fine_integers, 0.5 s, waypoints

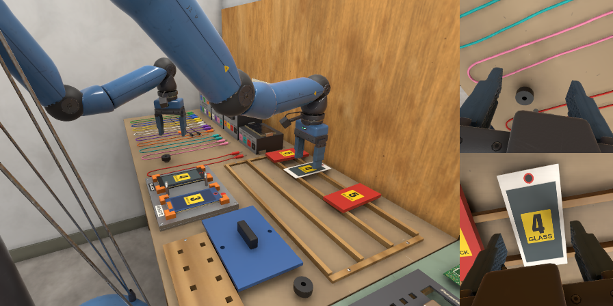R 593 -404 35, 0 0 -100, -59 -80 0, 76. L 519 80 76, 0 0 -100, 35 -94 0, 76. Base. Camera -176 -556 405, 79 45 -42, 48 -88 -2
59344,-40412,3527,29804,-9827,-3,7626,51949,8012,7605,-30901,-5640,-54,7624,0,0,0

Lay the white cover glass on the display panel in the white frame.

59277,-40780,1225,29767,-9941,11,7626,51953,8007,7612,-30904,-5641,-54,7624,3,12,-1
